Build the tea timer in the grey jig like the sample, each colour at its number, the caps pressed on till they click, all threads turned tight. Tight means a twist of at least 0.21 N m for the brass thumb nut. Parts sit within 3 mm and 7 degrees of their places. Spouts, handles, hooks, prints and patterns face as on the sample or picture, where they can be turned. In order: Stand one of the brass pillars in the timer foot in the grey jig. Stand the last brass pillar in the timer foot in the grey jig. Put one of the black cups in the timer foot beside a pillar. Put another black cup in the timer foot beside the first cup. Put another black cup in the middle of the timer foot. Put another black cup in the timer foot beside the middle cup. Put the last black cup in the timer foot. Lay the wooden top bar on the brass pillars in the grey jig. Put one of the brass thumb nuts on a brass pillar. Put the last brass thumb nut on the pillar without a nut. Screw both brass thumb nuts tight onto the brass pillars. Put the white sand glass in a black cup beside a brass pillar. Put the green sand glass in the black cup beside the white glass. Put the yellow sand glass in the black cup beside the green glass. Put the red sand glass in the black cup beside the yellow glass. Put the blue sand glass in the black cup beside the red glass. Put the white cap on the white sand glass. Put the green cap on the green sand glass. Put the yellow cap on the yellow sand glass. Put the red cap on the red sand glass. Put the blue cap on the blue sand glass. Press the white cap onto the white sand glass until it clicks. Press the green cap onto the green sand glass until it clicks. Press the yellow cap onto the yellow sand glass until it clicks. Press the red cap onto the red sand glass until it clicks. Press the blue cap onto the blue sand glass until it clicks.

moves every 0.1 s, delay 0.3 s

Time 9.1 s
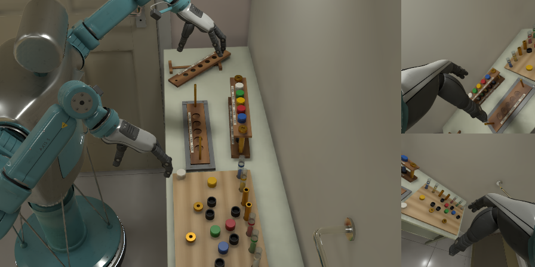C545 R469686412500600500598500482096t515488623i521606624m504606625e399677375 L504681515500600500402500518096t515512623i521394624m504394625e458667581

hold
B504498505
B516493518
B530486534
B542481547
B548479553
B547479553
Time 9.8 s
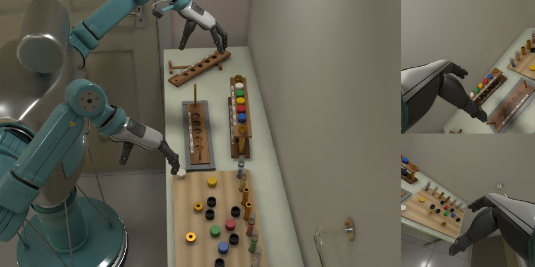C545 R476686413501600500599499486096t515488623i521606624m504606625e405677374 L506681518501600500401501514096t515512623i521394624m504394625e459667582

B540482546
B529487534
B515493518
hold
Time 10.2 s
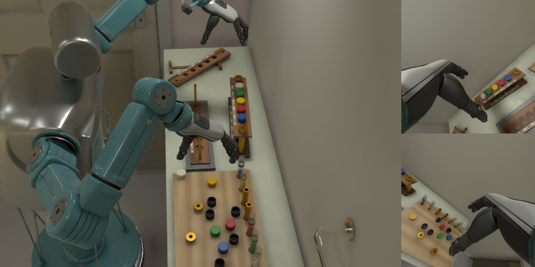C545 R509687420500600500600500502096t515488623i521606624m504606625e443677371 L523682529500600500400500498096t515512623i521394624m504394625e464667584

hold
hold
hold
hold
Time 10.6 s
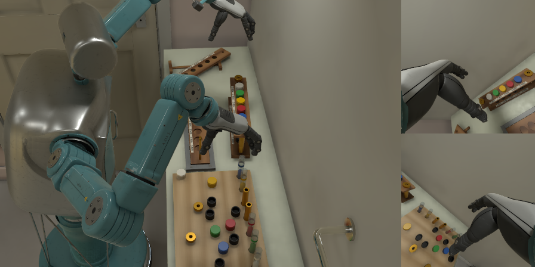C545 R518686424500600500600500507096t515488623i521606624m504606625e459677371 L526681533500600500400500493096t515512623i521394624m504394625e466667585

hold
R500498500 L499498501m500501500
R500491500t500506501i500494501m500494500 L499487504500502500500t500494501i500506501m500506500
R502485500500499500500t500511501i500489501m500488500 L497478511500504500500t500489501i500511501m500512500
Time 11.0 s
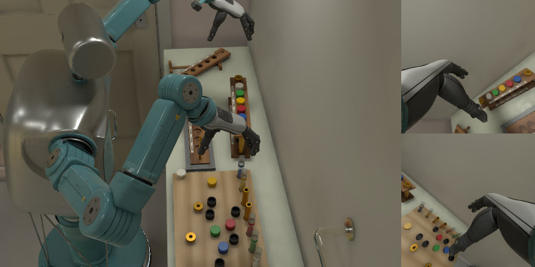C545 R518686424500600500600500507096t515488623i521606624m504606625e458677371 L526682533500600500400500493096t515512623i521394624m504394625e466667585

R512487501500496500500t500511501i500488501m500488500 L491482526500510500500t500489501i500512501m500512500
R522495502500493500500t500512500i500488500m500488500 L487493541500515500500t500488500i500511500m500512500
R525511503500493500500t500512500i500489500m500488500 L486502549500518500500t500491501i500505501m500502500
R521525502500494500500t500512500i500489500m500488500 L486506549500519500500t500499500i500501500m500501500e478521537
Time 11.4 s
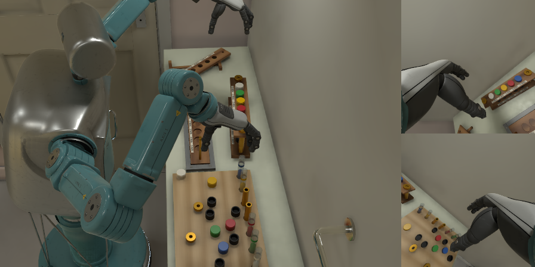C545 R519682423500600500600500508087t515496624i521597626m504598625e459676372 L525676536500600500400500498087t515504624i521403626m504402625e465666585

R516532500500495500500t500513500i500489500m500488500 L485511547500518500500t500497500i500501500m500501500e477524535
R513534500500495499500t500512500i500489500m500488500 L485517547500518500500t500486500i500508500m500506500e477525532
R511535501500496499500t500510500i500488500m500488500 L486523546500517501500t499500500i500500499m500502500
R509536501500497500500t500509500i500488500m500488500 L487529543500516501500t500498500i500501500m500502500
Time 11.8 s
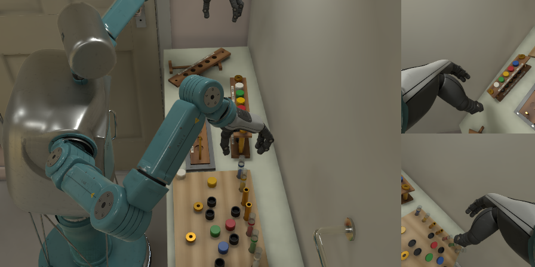C545 R528688424500600500598500517059t515509624i521583626m504584625e463678374 L519677556500600500403500524073t515496625i521409626m504408625e458673600

R508535500500498500500t500509500i500494500m500495500 L488534538500515500500t500506500i500498500
R507534500500498500500t500503500i500496500m500496500e498512494 L489538535501514500500t500503499
R505532500t500503500e497511494 L490540533501513500500
R504531500500499500500t500501499i500497499m500498499e498511495 L490542531500512500500
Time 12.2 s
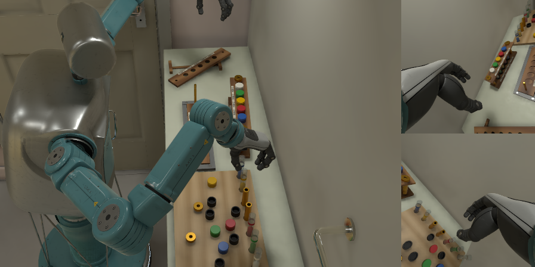C545 R533703424500600500597500523033t515522624i521569626m504569625e464685371 L513687575500600499412500547066t515492625i521412626m504411625e448685613

R503531501500499500500t500506499i500495499m500497499e499511496 L491543529500511501500
R503529500500499500500t500501500i500500499m500499500 L492543527500510501500
R502529500i500501500 L493542523500509500500
R502528500m500501501 L494542520500507500500
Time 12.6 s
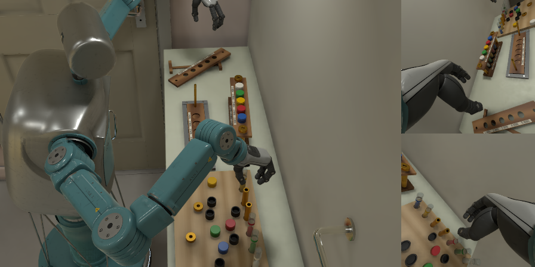C545 R535717425500600500597500525026t515526624i521566625m504567625e463690369 L509705588500600500422501562068t515495624i521412626m504412625e437696620

R501527500i500501501m500501500 L495542516500506500500
R500525500 L496541512500505500500
R500522500 L497540509500504500500
R500518500 L498539507
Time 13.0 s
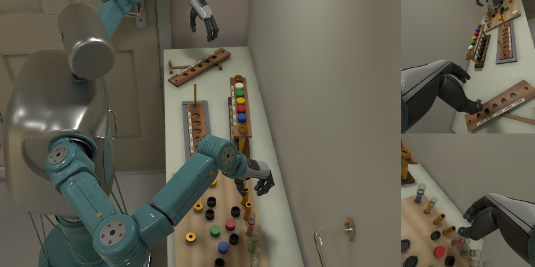C545 R536729425500600500597500525025t515527624i521566625m504567625e462694367 L506723598500600500430500571068t515495624i521412626m504412625e428703624

R500510500 L499538504500501500500
L499536502
L500532500
L500527500
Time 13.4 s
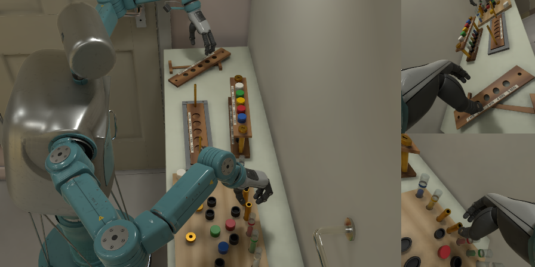C545 R536738425500600500597500525025t515527624i521567626m504567625e462698366 L505740601500600499433500575068t515495624i521412626m504412625e423706625

L500516500
hold
L500500500
R500500500500499500500
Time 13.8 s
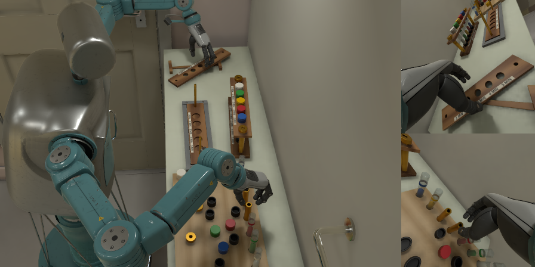C545 R536738425500600500597500525025t515527624i521567626m504567625e462698366 L505752602500600499434500575068t515495624i521412626m504412625e421708625

hold
hold
R500507499
R500514499t500503500i500496500m500498500
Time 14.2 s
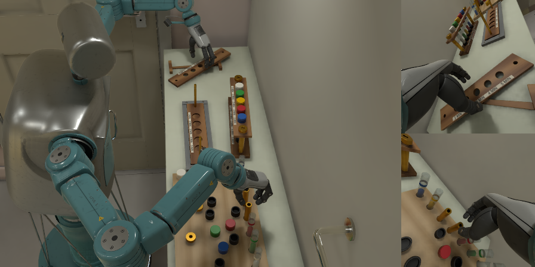C545 R536738425500600500597500526025t515527624i521567626m504567625e462698366 L505753602500600500434500575068t515495624i521412626m504412625e421708625

R500517499t500505500i500494500m500495500
R500516499i500494500
R500510500t500504500i500494500m500495500
Rt500504500m500495500
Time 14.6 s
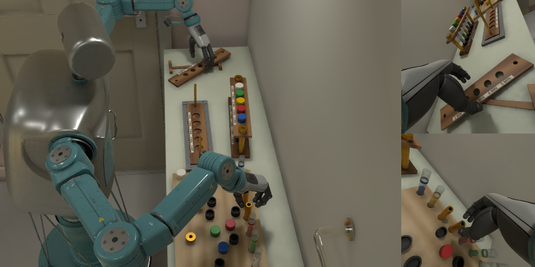C545 R536741424500600500597500526023t515528624i521565626m504566625e462699366 L505753602500600500434500575068t515495624i521412626m504412625e421708625

Rt500500499i500498499m500498500
Rt501507498i500494498m500499499
Rt502514495i499490496m500498498
R500497500t502520494i499487495m500496498e499495500
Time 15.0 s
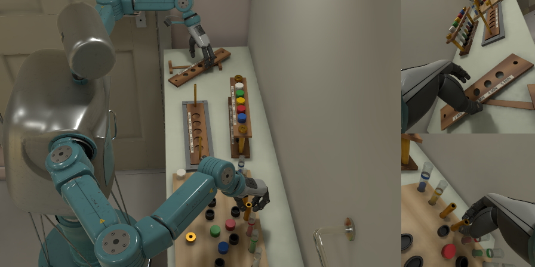C545 R536745424500600500597500526014t515531625i521560626m504560625e461701366 L505753602500600500434500575068t515495624i521412626m504412625e421708625

R500484500i499487495
R500467501t503514496i499488496
R499455505t503510497i499489496m500499499
R497449512t504512496i499488496m500498499
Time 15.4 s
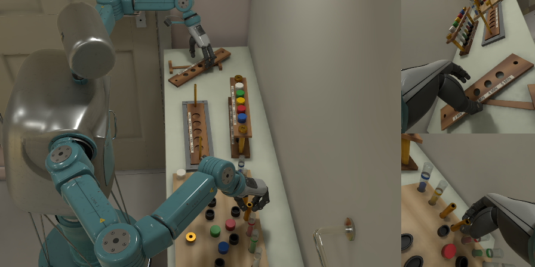C545 R536744424500600500597500526010t514534623i521559626m504558624e461700366 L505753602500600500434500575068t515495624i521412626m504412625e421708625

R492453524t504514495i499486495m500497499
R488462536t504517494i499485494e515477518
R486474545e517475522
R485484550
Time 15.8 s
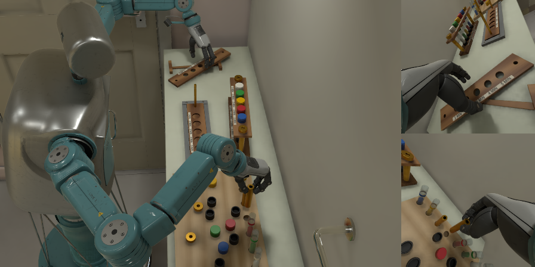C545 R535725428500600500597500526010t514534624i521560626m504558624e463694368 L505753602500600500434500575068t515495624i521412626m504412625e421708625

R483490553
R483494553 L500501500
R483495554e519481534
R483495553e517480537
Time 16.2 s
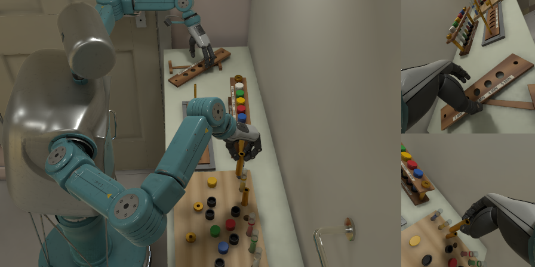C545 R529715447500600500597500526009t514534624i521559625m504558624e470685377 L505753602500600500434500575068t515495624i521412626m504412625e421708625

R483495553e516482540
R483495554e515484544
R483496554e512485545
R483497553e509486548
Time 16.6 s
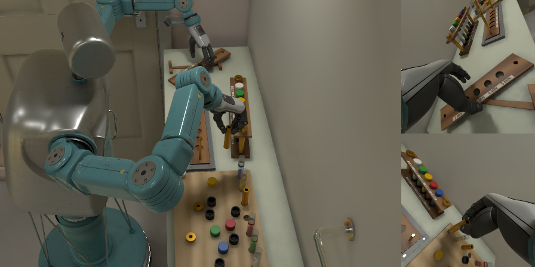C545 R522713470500600499597500526009t514534624i521559625m504558624e479677391 L505753602500600500434500575068t515495624i521412626m504412625e421708625

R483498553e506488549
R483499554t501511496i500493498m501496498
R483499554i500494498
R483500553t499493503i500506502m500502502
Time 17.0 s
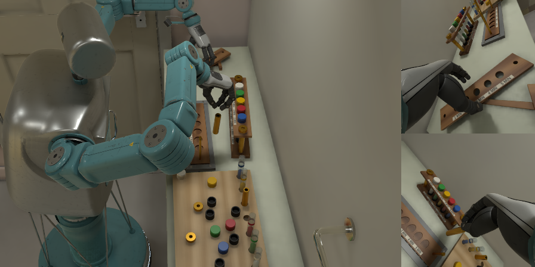C545 R515711493500600499597500526000t516542621i521551623m504557624e484670411 L505753602500600500434500575068t515495624i521412626m504412625e421708625

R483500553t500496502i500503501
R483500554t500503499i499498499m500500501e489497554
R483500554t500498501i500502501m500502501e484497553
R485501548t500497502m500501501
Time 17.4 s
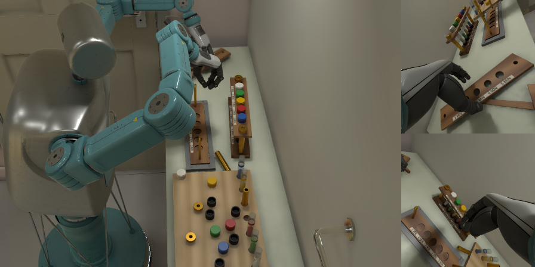C545 R508711516500600499597501526000t515540622i521554624m504556624e485667433 L505753602500600500434500575068t515495624i521412626m504412625e421708625

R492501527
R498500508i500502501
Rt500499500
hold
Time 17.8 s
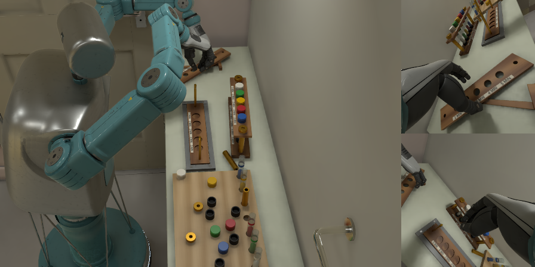C545 R501711537499600499597501526004t515538624i521556625m504558625e480667455 L505753602500600500434500575068t515495624i521412626m504412625e421708625

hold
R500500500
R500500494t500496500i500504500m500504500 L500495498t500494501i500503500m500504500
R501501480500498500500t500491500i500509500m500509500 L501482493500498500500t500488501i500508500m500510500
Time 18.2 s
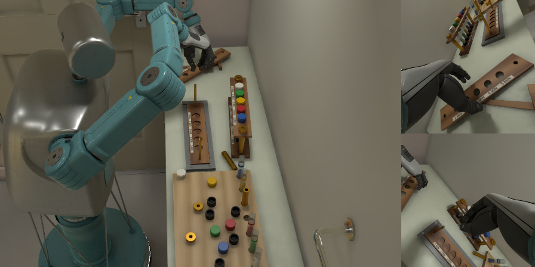C545 R501711537500600500597500526006t515536625i521557626m504558626e479667457 L505753602500600500434500575068t515495624i521412626m504412625e421708625

R501501464500497500500 L503467486500496500500t500487500i500510500m500512500
R502501452500496500500 L504457481500495500500t500490500i500510500m500512500
R502501447500496501500e510498445 L504453478500494500500t500491500i500512500m500512500
R502501445499496501500e507501443 L505453474500493500500t500491500i500512500m500505500
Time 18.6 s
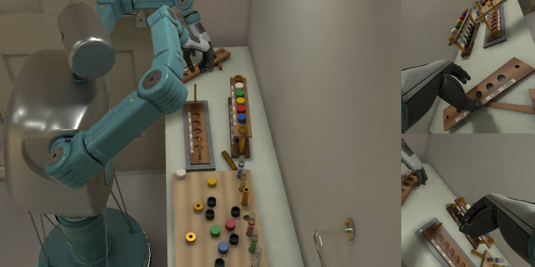C545 R502711532500600500596500528017t515531624i521563626m504563625e481667453 L505748600500600499432500573055t515488625i521417626m504418625e421708625

R502501445499496500500e503503442 L505456469500491500500t500497500i500507500m500505500
R502502445499496500500e500507442 L506462463501489500500t500496500i500504500m500504500
R502502445500496501500e495509442 L506469457501488501500t500497499i500504499m500503499
R502501445500496501500 L507477452501487501500t500499500i500501500m500501500
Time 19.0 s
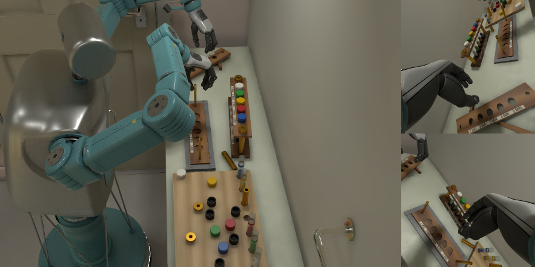C545 R502712510500600500594500533024t515527624i521566626m504567626e485667431 L507728590500600500425500567031t515476625i521431626m504430625e425706624

R502501445499495500500 L507485449501486500500t500498500m500501500
R502501445499495500500 L507492447501485500500i500499500e533485486
R502501445499496501500 L507496446500484500500t500499500
R503501445500496501500 L506498446501484499500
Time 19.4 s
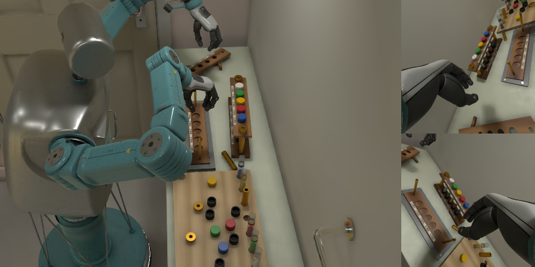C545 R503712486500600501592500539024t515527624i521566626m504567626e483670406 L510716571499600502415499552026t515474624i521434626m504433625e436701621

R502501446500496500500 L506500446501485499500
R502501445500496500500e465522457 L507500446501485500500
R502501445499496500500e463523461 L507499446501485500500
R502501445499496500500e461524465 L507499445501485499500
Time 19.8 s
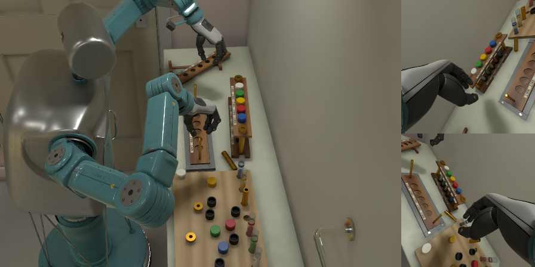C545 R503713463500600500589500545024t515527624i521566626m504567626e474680383 L512715549500600504405499532025t515473625i521434625m504433625e452695614

R502502445499495501500e461523471 L507500445501485499500
R503501445500495500500 L507500446501484499500
R502501446500496500500 L506500446501484499500e525481440
R502501446500496500500 L506499446501485499500e517477437
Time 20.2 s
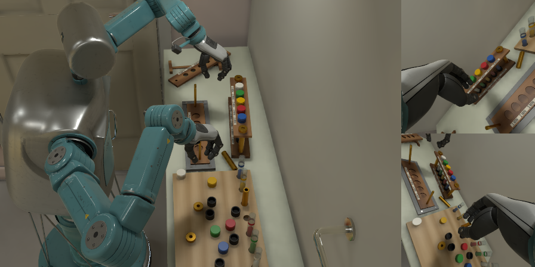C545 R504713439500600500586500551024t515527624i521566626m504567626e458690366 L515715526499600506401498510025t515473625i521434625m504433625e469687596

R502501449499496500500 L506499446501486499500e507472437
R502501457499497500500 L506499446501485499500e500472433
R501501470499498500500 L507502447501485498500e499485433
R501500486 L507506450501486498500e499498434
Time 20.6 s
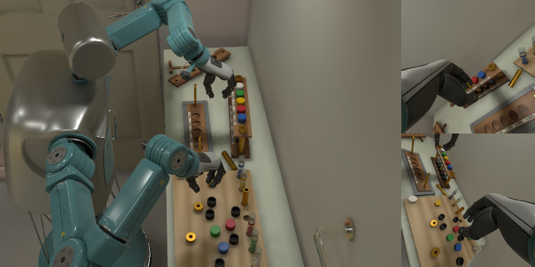C545 R504714416500600501583499556024t515527624i521566626m504567626e442699357 L518714503498600507401499487025t515473625i521434625m504434625e480678571

L508513456501488499500
L508522466501491499500
R500500500500500500500 L508529478501494499500
L507532488500496499500
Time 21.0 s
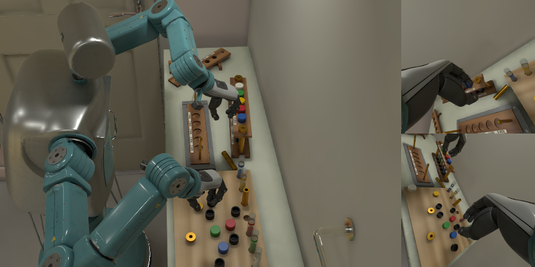C545 R505714406500600500581500558024t515527624i521566626m504567626e436702355 L520716481498600509406501467025t515473625i521434625m504434625e479671543

L507533495
L506532499
L505531502e510525505
L505531503e510527505
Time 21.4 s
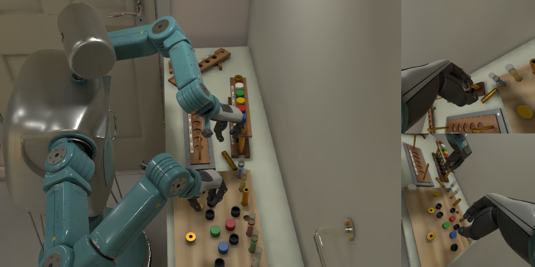C545 R505714406500600500581500558024t515527624i521566626m504567626e436702355 L523728473498599510409503458025t515473625i521434625m504434625e480679528

L505531503e508525504
L505528502e506522502
L503522502e505520502
L502512501
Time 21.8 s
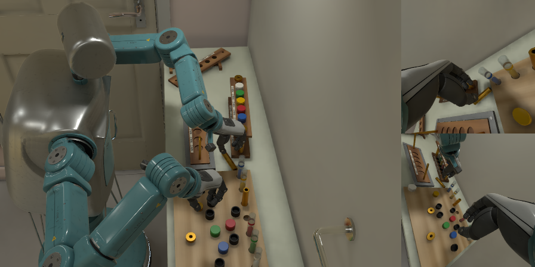C545 R505714406500600500581500558024t515527624i521566626m504567626e436702355 L526741473498599510409502459025t515473625i521434625m504434625e484688528

hold
hold
hold
L502507501501500500500
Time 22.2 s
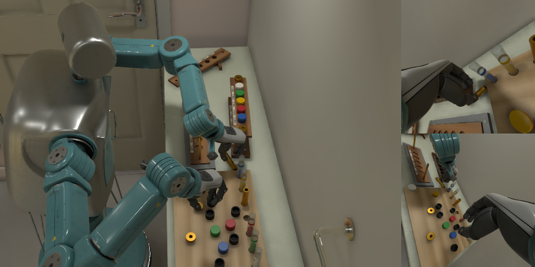C545 R505714406500600500581500558024t515527624i521566626m504567626e436702355 L527749474498600510409503459025t515473625i521434625m504434625e485696529

L503514501e501512500
L503518501501501500500e503520499
L503517502501501501500
L503515502
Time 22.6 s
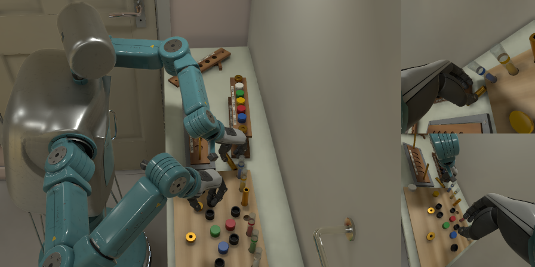C545 R505714406500600500581500558024t515527624i521566626m504567626e436702355 L528751474498599511409503459025t515473625i521434625m504434625e485697529

L502512501501500500500t500497500i500503500m500503500
L500512500t500494500i500505500m500505500
L500511500i500505500m500505500
Lt500495500i500505500m500505500
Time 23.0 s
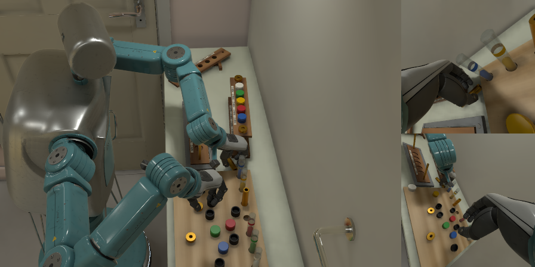C545 R505714406500600500581500558024t515527624i521566626m504567626e436702355 L529758475498599512409503459025t515473625i521434625m504434625e486703529

L500502500i500506500m500505500e500505500
Lt500495498i500503499m500501499
Lt501488496i500507497m500503498
Lt502481493i499510495m500505497
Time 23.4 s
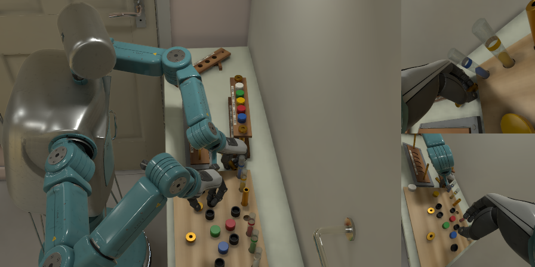C545 R505714406500600500581500558024t515527624i521566626m504567626e436702355 L529761475498599512409503459015t515468625i521439626m504439626e486705529

L500499500t502480493i499511495
L499491500i499512496m500506498
L498481500
L495473498
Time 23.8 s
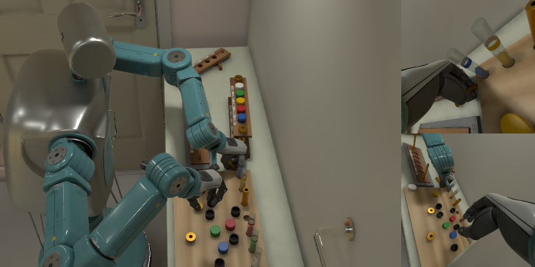C545 R505714406500600500581500558024t515527624i521566626m504567626e436702355 L529761475498599512409503459013t515467624i521440625m504439625e486706529

L492469496499500500500m500507497
L489465495497501500500e499479502
L488463495494502500500e498470508
L488461496490503500500e497464516
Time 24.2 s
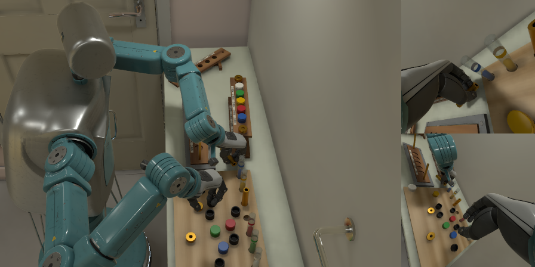C545 R505714406500600500581500558024t515527624i521566626m504567626e436702355 L527753474498599512409503459012t515466624i521440625m504439625e486703529

L488462498487504501500e497466522
L488468501485504501500e499477529
L489475503483504501500e503495533
L490479504482505500500
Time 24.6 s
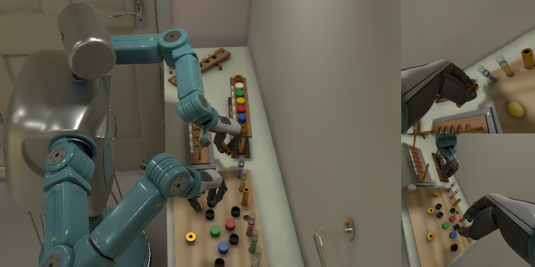C545 R505714406500600500581500558024t515527624i521566626m504567626e436702355 L522737472498600501407499463012t515467624i521440625m504439625e485691533

L491483506482505499500
L491486506483505499500
L492488506483505499500
L492489507483505499500
